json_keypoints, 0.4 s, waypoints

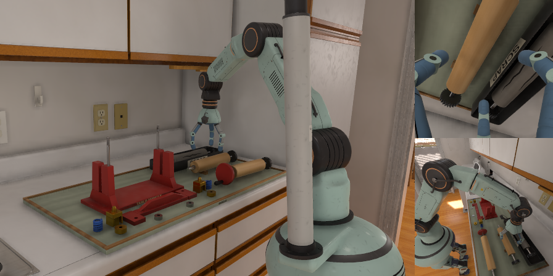R 509 -186 106, -1 1 -100, 100 -1 -1, 104, tips 0 -60 146, 51 30 147, -52 30 147. Base. Camera -379 868 426, 63 -75 -21, -76 -65 4
{"arm": {"points": [509.9, -187.0, 226.0, 447.2, -185.4, 106.5, 570.7, -187.2, 105.5], "thumb": [0.0, -60.3, 146.4], "index": [51.4, 29.8, 146.9], "middle": [-51.7, 29.8, 146.9]}, "base": [0.0, 0.0, 0.000]}

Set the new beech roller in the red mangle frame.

{"arm": {"points": [510.0, -187.3, 165.3, 447.0, -187.1, 45.8, 571.1, -186.1, 44.9], "thumb": [0.0, -60.9, 146.5], "index": [51.9, 30.6, 146.4], "middle": [-52.1, 30.6, 146.4]}}
